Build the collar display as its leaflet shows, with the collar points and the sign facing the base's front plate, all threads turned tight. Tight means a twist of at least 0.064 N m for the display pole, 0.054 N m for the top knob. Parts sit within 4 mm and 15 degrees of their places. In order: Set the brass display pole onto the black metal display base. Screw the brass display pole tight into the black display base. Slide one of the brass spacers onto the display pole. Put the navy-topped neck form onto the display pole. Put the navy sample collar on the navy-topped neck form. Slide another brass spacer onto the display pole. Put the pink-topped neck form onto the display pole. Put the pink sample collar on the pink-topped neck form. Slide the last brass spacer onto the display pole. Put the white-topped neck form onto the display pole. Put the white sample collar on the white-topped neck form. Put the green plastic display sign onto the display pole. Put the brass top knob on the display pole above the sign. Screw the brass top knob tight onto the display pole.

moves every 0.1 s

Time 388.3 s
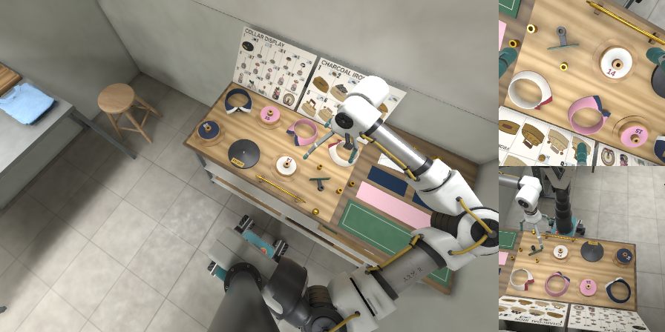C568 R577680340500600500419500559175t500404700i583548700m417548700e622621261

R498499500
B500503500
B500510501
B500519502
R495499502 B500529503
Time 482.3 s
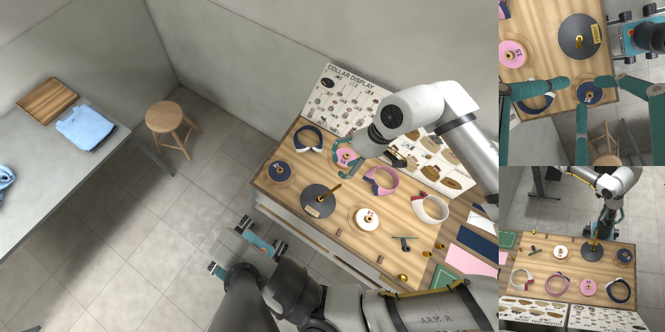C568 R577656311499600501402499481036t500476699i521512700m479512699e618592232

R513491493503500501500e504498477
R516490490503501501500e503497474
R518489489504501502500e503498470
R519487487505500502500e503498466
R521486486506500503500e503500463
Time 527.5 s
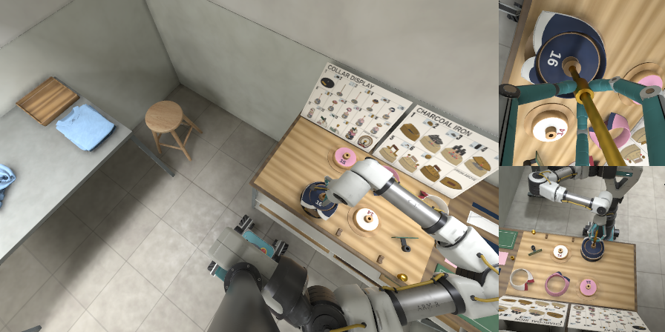C568 R584713303519596521561472574018t500486698i513509699m486509699e637633231

R498544500t500508497i481493493m519492493
R498532500e503515500
R498522500
R498511499t500504499i487496496m513496496
hold
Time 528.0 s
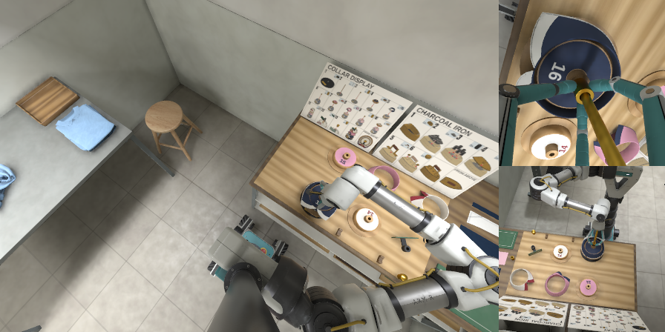C568 R584725303519596521561472574019t500486698i513509699m485509699e638640233

Ri486496495m514495495
R499499500t500504499
hold
Rt500503499i490496496m511496496
Rt500501500i497499499m504499499
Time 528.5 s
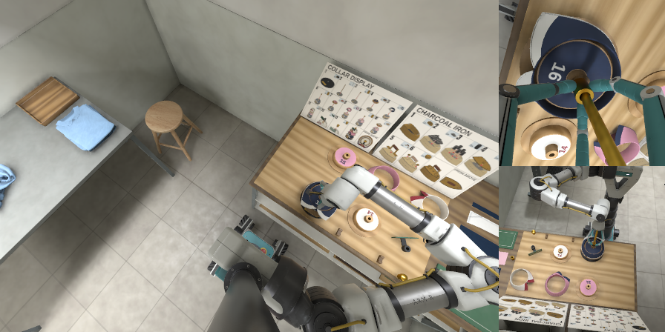C568 R584725303519596521561472574020t500485699i513509699m485510699e638640233

Rt500499500i501500500m499500500
Rt500499500i501501500m499501500
Rt500498500i501501500m498501500
Rt500498500i501501500m498501500
Rt500494500i505503500m495503500
Rt500490500i509504500m493504500
Rm494502500
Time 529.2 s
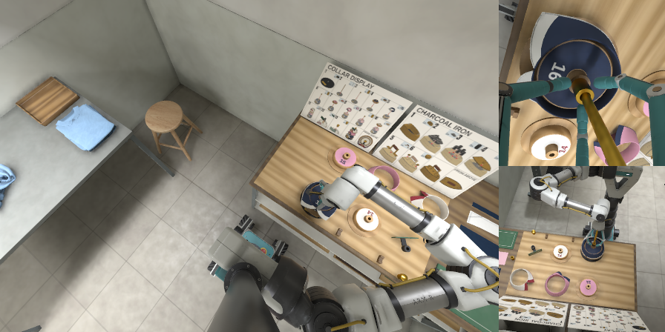C568 R584725303519596521561472574038t500475699i522513699m477514699e638640233

Rt500495500
hold
Rt500499500
R498497500
R498486500
R498472500
R499454500
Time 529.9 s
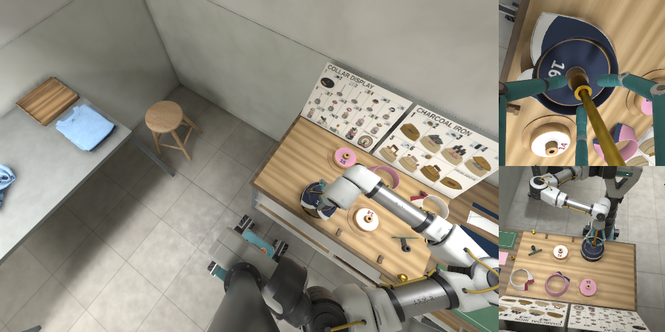C568 R584723303519596521561472574043t500472699i524514699m476514699e638638232

R499442500
R499433500e496469487
R498431499e496468486
R498430499
R498430500
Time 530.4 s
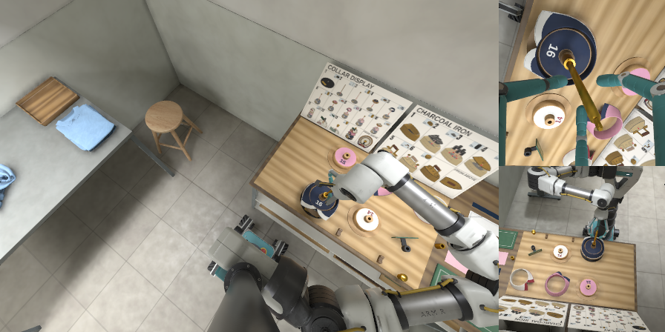C568 R585694303519596522561471574043t500472699i524514699m475514699e636626228

R499430500
R501433503e491474495
R511452517498501501500e494484502
R523474534497503502500e496495511
R534496548496504503500e498506520
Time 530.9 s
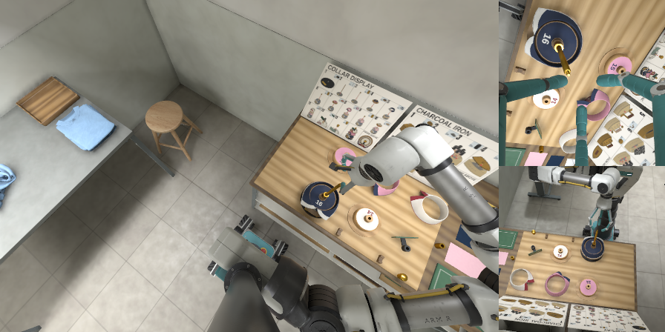C568 R589670309518596520563474573043t500472699i524514699m475514699e633616230

R538508554496504504500e498511525
R539515554496503504500e498514527
R537521552497503503500e497515529
R535531549497503503500
R532539545497504503500
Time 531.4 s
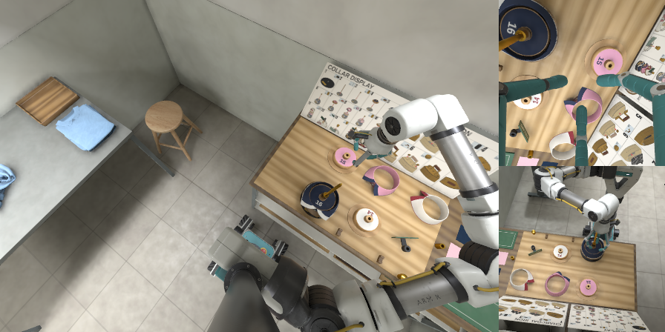C568 R603676329512598513567482572043t500472699i524514699m475514699e631622242

R527548539497504503500
R524553534497504503500
R521557530497503503500
R520559528497503503500
R519559528497503504500
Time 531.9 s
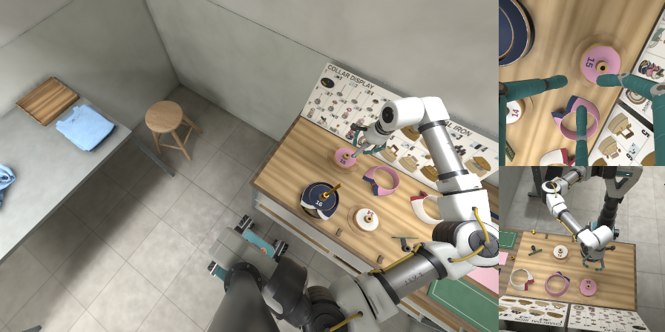C568 R616701345506600506573491568043t500472699i524514699m475514699e629634254

R519559528497503504500
R519558527497503504500
R518555525497503503500
R514546521498503502500
R510534516499502501500
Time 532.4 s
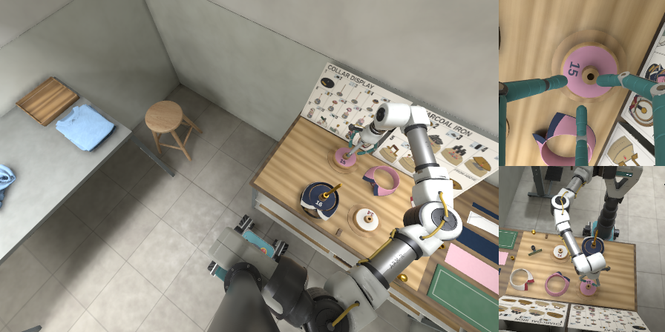C568 R624726356500600500576500565043t500472699i524514699m475514699e623648267

R505519509
hold
R500501500
hold
hold
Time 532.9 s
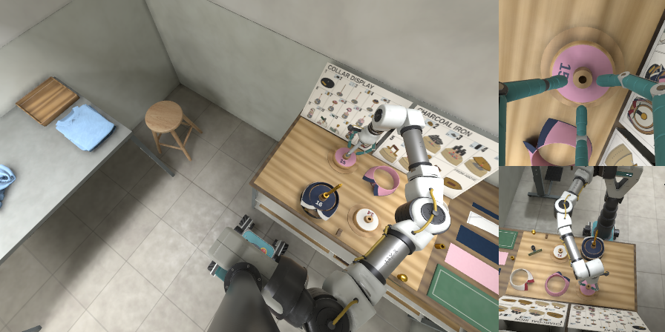C568 R626731358500600500576500565043t500472699i524514699m475514699e622651269

R498509500
R498520500
R498527499
R499526500
R499523499
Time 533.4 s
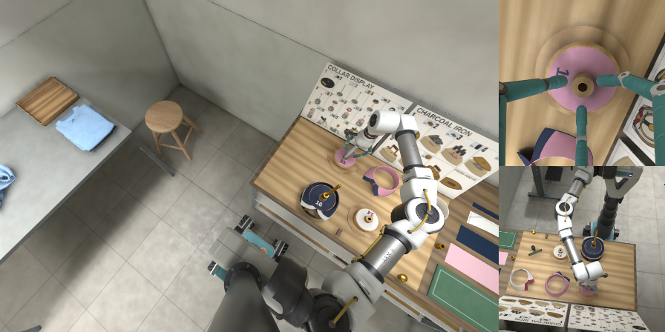C569 R626739358500600499576500565043t500472699i524514699m475514699e621655270

R499520500
R498513499
hold
hold
hold
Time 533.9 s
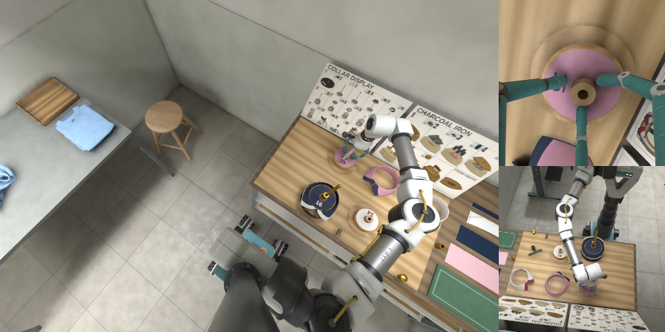C568 R626745358500600500576500565043t500472699i524514699m475514699e621658270

hold
Rt500501500i498499500m502499500
Rt500503500i496498500m504498500
Ri496497500
Rt500503500i496497500m504498500
Rt500503500i496498500m504498500
Rt500503500i496498500
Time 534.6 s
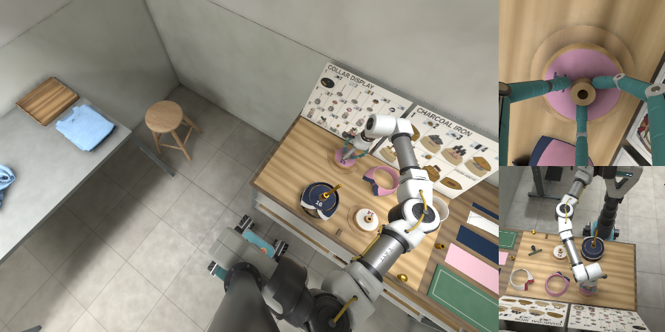C568 R626745358500600500576500565032t500477699i519511699m481511699e621658270

Rt500503501i501500500m504498500
Rt500503501i501500500m499500500
Rt500504501m499500500
Rt500505500
R499499500t500504499i495498499m505498499
Rt500509496i488493496m512493496
R499497500t500511496i484491495m516491495
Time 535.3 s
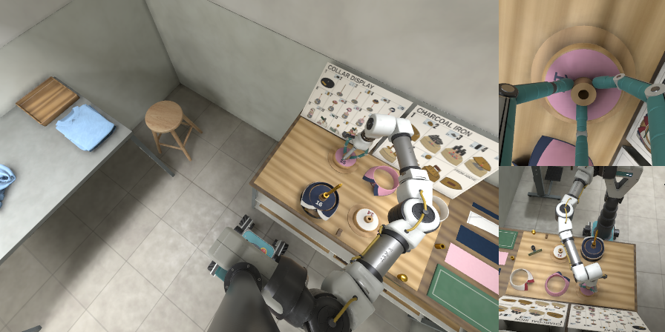C568 R626745358500600500576500565027t500482699i519511699m482510699e621658270

R499487500t500513495i483490493m517491494
R498474499i483490494
R496458497t500514495i480488492m519489493e504478496
R493449493t500516495i478486491m521487492e506473493
R489443486t500517494i476485490m523486490e509469488
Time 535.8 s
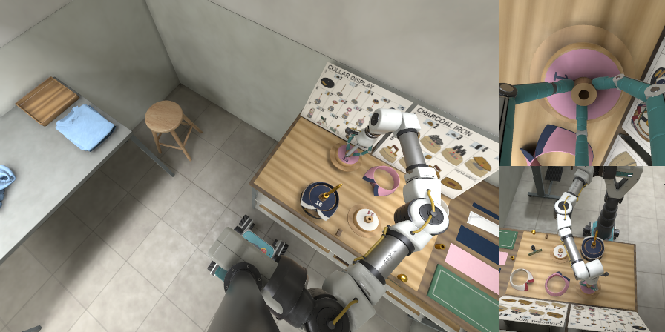C569 R625736358500600500576500565026t500483698i518511699m483510699e622652268

R485441480
R482439476m523487491
R481440475i476484490
R480440475
R480441475499501501500
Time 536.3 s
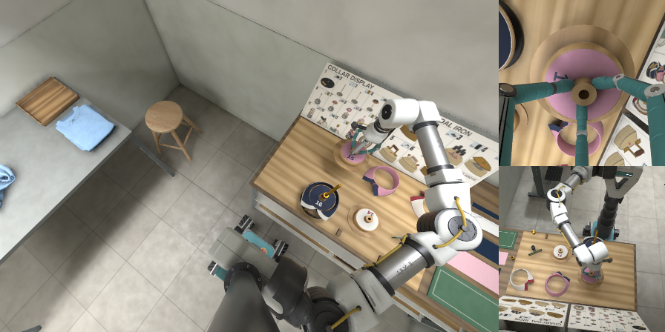C568 R618709348500600500576500565025t500483698i518511699m484510699e627638259

R480440475
R481441475
R480441475
R480441475
R480440475
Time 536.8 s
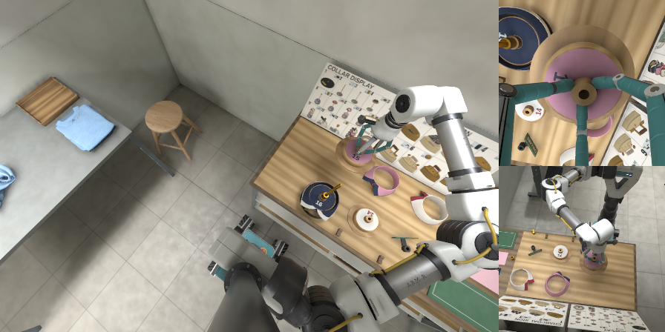C568 R610683338500600500577500564025t500483698i518511699m484510699e628627252

R480441474e497472486
R477445471e496467481
R475451468e497468477
R473465464e500477476
R472479464e504488476
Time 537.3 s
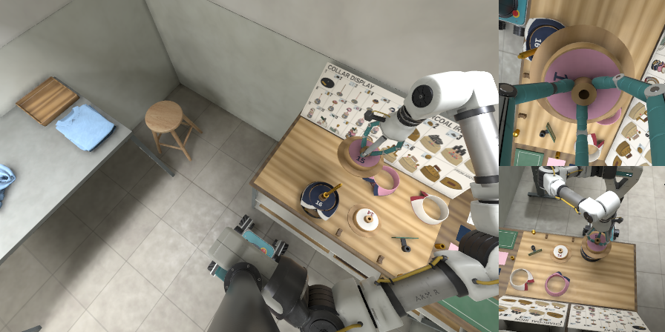C568 R601661325500600500577500564025t500483698i518511699m484510699e627614244

R472494464
R473503465
R473510465t500516495i476483490
R474513466
R477514470
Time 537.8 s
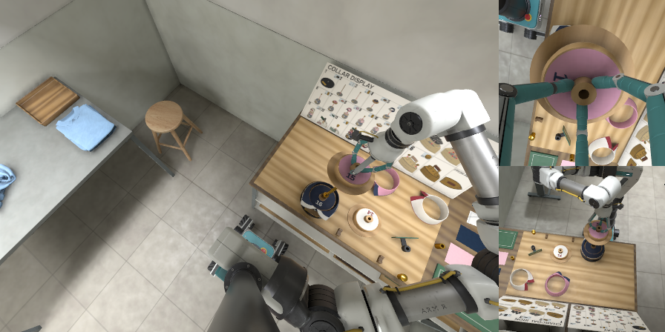C568 R590663310500600500577500564025t500483699i519510699m484509699e630614235

R481511476
R487507485500501500500e503502489
hold
hold
Rm521486491
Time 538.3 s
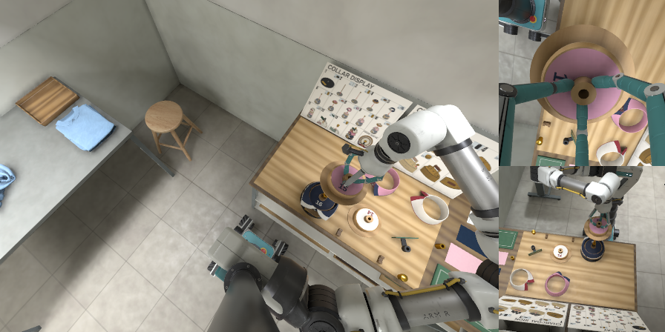C568 R585666304500600500577500563025t500483699i519510699m484509699e631615231

hold
R498499500
R498504499501500499500
R498509499
R498513498502500499500
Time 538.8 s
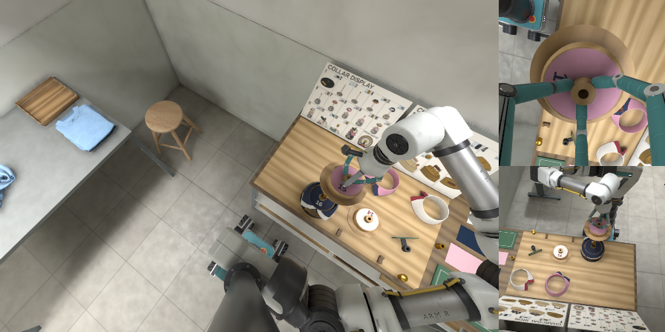C568 R585668303500600501578499563025t500482699i519510699m484509699e632615231

R498514499
R498515499
R498515500
R498519500
R499524500500500499500
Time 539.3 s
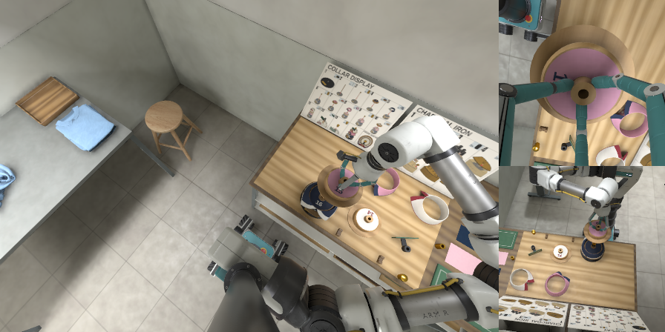C568 R585674303501600502577498563025t500482699i519510699m484509699e633619230

R498536500e506514497
R498547500
R498555499
R498558499
R498554499
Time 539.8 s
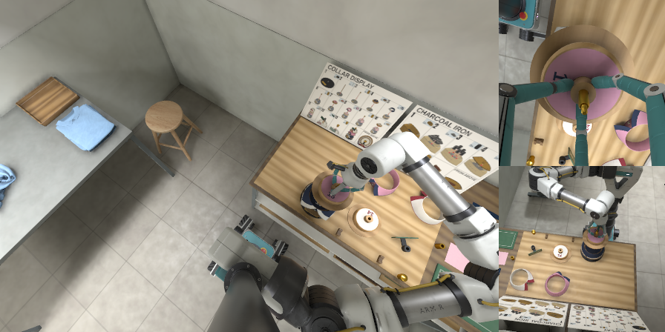C568 R585696304501600501577498563025t500482699i519510699m484509699e636627231

R498547500e506521498
R498535500
R498524500
R499512500
R498504499
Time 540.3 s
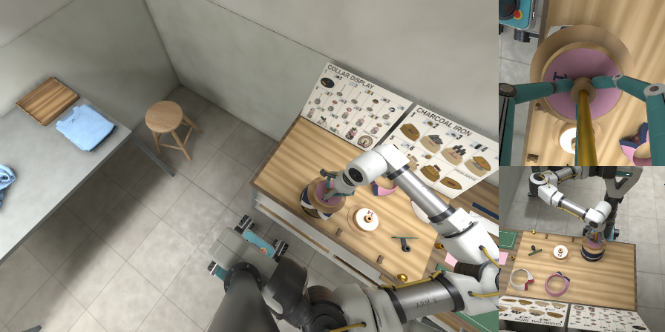C568 R585711304501600502577498563025t500482699i518510699m484509699e637634232

hold
hold
Rt501516495i476484489m522486490
R499499500t501512496i482488492m516489493
Rt500504499i494496498m506496498
Rt500499500i501500500m500501500
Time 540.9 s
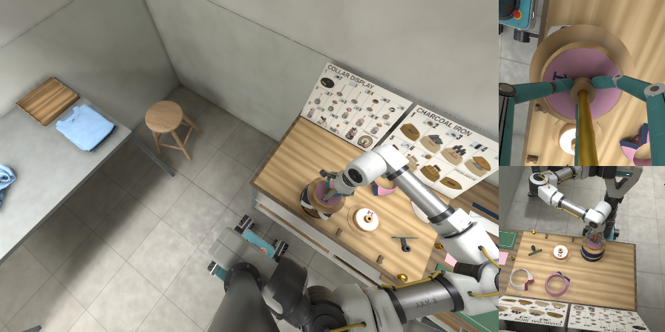C568 R585712304501600502577498563026t500482699i518509699m483508699e637634232

Ri501501500m499501500
Rt500499500i501501500m499501500
Rt500498500i502501500m498501500
Rt500494500i504502500m495503500
Rt500494500i504503500
Ri501502500
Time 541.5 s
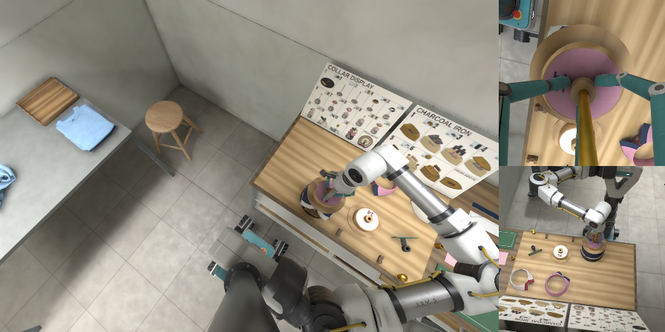C568 R585712304501600502577498563039t500475699i524513699m478512699e637634232

Rm499501500
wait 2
R498497500
R498488500
R501478499
R512476494
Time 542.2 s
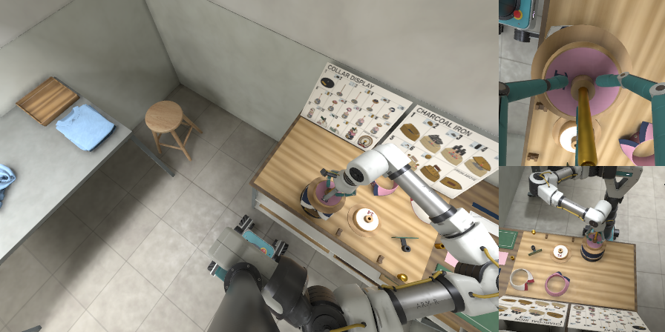C568 R585709304501600502577498563041t500473699i524514699m477513699e637633232

R526480489
R537486486500501500500
R544491486500504500500e506505460
R549496489500512500500e504505463
R554501494499522500500e503506470
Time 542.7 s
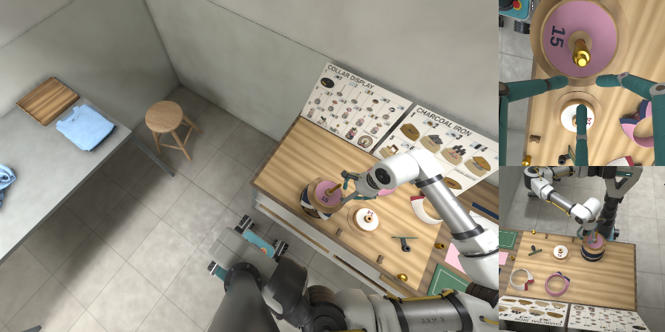C568 R599703299501600502579498561041t500473699i523514699m477513699e639634218

R558506503499532500500e502507481
R559510513499539500500
R555515525500542500500
R549518535500543499500
R544521542500542499500
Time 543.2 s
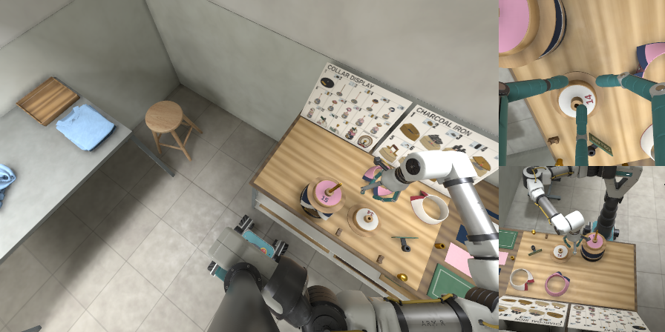C568 R625708305500600500600500508041t500473699i523514699m477513699e639636218

R542521546500542499500e497507539
R542521546500541500500e494507540
R542521546501542499500
R542521545501542499500
R541521546501541499500
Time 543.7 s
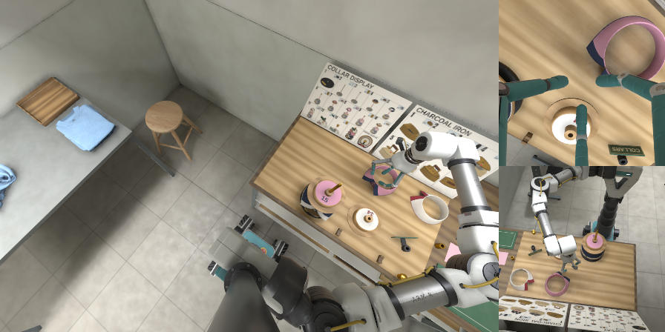C568 R645718325499600499585500447041t500473699i523514699m477513699e637640237

R540521545501540499500
R538520542501538499500
R531516535501532499500
R523511527501525499500
R513505516501514499500
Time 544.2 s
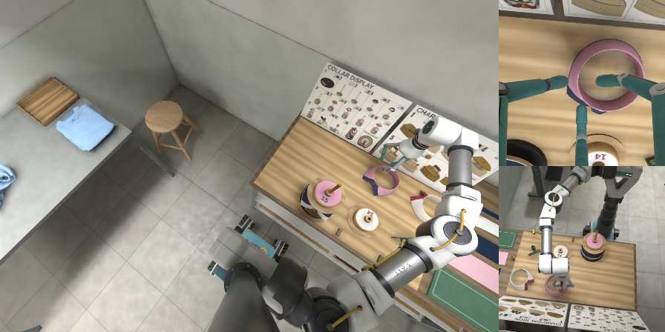C568 R660726340499600499549500413041t500473699i523514699m477513699e629647258

hold
R500499501501502499500
hold
R498499499501500499500
hold
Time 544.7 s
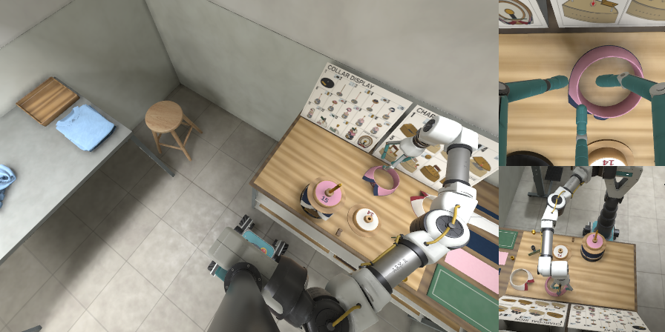C568 R663728343499600500540500409041t500473699i523514699m477513699e628648260

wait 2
R498498500
hold
R498503500t500499500
R498512499t500504499i494496498m506497498
R498523499t500501500i499499500m501500500
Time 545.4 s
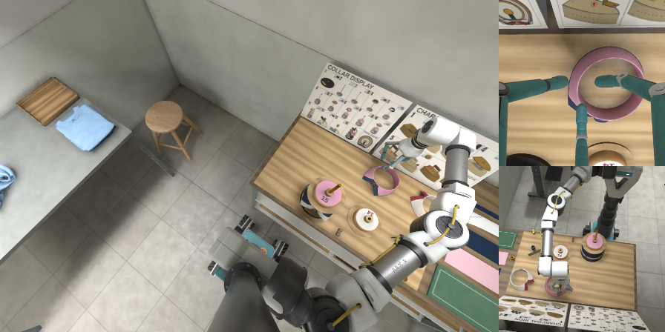C568 R663729343500600501541501409039t500474699i522513699m478512699e628649260

R498531499t500502500i497498500m503499500
R498532500t500509498i489494497m511494497
R498528500t500500501i499500500m500500501
R499523500t500506499i492495498m507495498
R499519499t500496502i506503503m494503503
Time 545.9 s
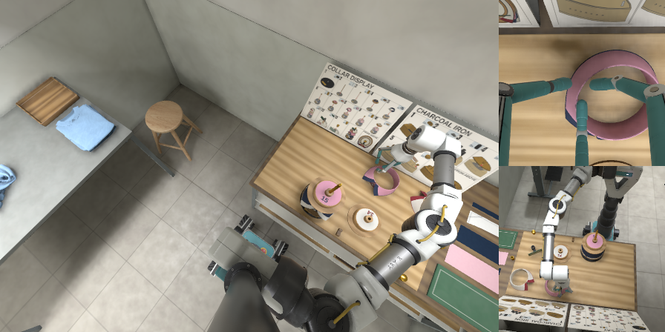C568 R663743343500600500541501409022t500480698i514508697m486508697e627656261

R498514499
Rt500496501i506504502m494504502
R498502499
hold
hold
hold
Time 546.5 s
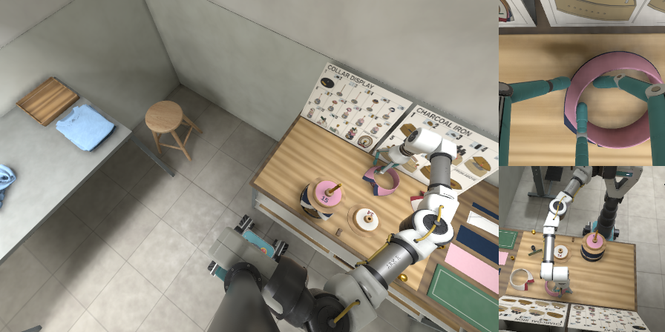C568 R663746343500600501541501409034t500476699i520512700m480512700e627658262

hold
hold
R498497499
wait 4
Rt500505500i495497500m505497500
hold
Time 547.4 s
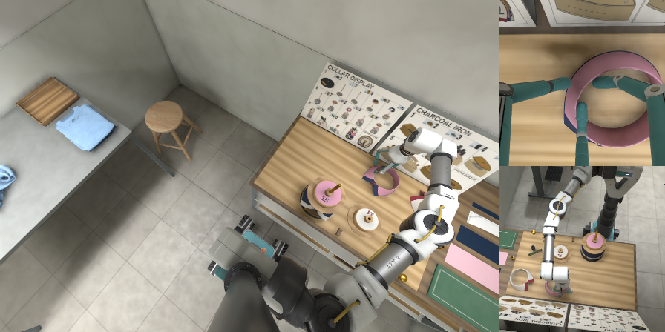C568 R663746343500600501541501409028t500479699i518510700m482510700e627658261

Rt500505500i495497500m505497500
Rt500505500i495497500m505497500
Rt500505500i495497500m505497500
Rt500505500i495497500m505497500
Rt500505500i495497500m505497500
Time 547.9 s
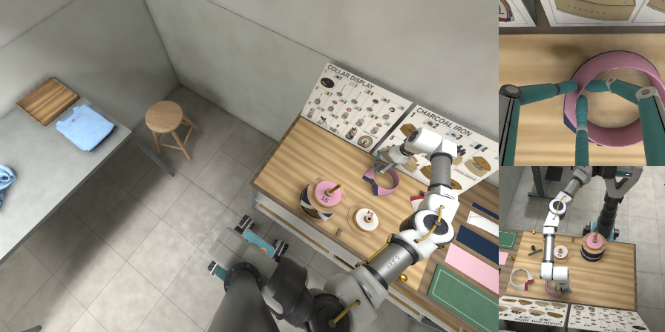C568 R663746343500600501541501409011t500487699i510506700m490506700e627658261

Rt500505500i495497500m505497500
Rt500505500i495497500m505497500
Rt500499500i495497500m505497500
Rt500502499i498498499m502498499
R499499499t500508497i493495496m508494496
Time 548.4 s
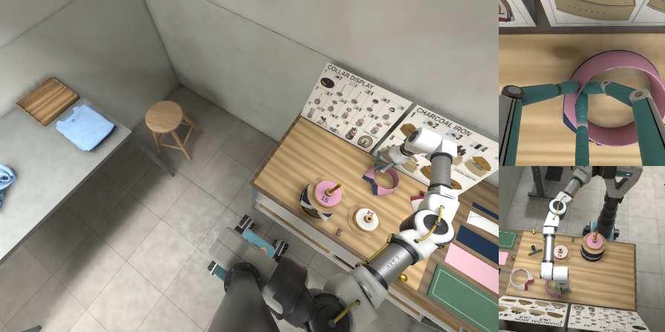C568 R663746343500600501541501409004t500488700i505503700m494504700e627658261

Rt500514495i487492493m514491493
Rt500516494i483490491m518489491
Ri484490492
hold
R498491499m516489492
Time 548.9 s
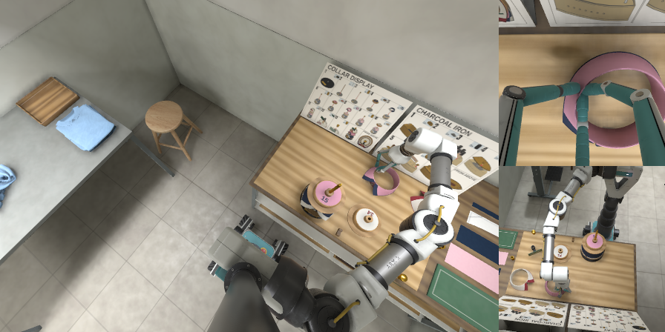C568 R663746343500600501541501409000t500491699i504503699m495504699e627658261

R498479499
R495464498
R488453496500498500500
R478447492500496500500
R467446488500494500500e511466476
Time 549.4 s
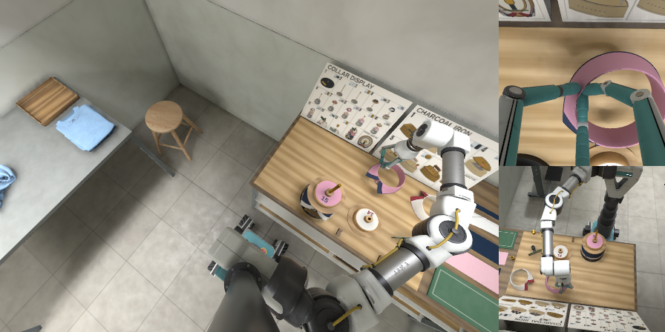C568 R658730341500600501543501410000t500491699i504503699m495504699e629650257

R459446485499493500500e510468476
R455447484499493500500e508471478
R454448484499492500500e505474479
R454448484499492501500e503474481
R453447484500492501500
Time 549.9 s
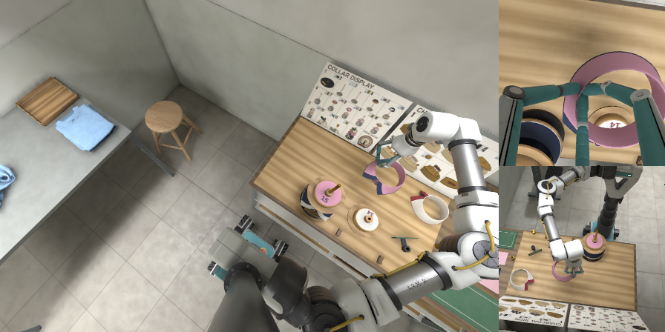C568 R640707335500600501553501415000t500491699i504503699m495504699e633635246

R453449483499492501500
R454449485499492501500
R454449485499492500500
R454449484500492500500
R454448484500492500500
